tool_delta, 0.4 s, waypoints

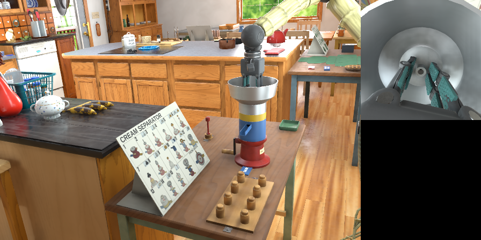R 265 374 1288, 0 100 0, -83 0 56, 35. Base. Camera 668, -2 34 94, 100 7 0

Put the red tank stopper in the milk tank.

R500500476500500500499 B500500500
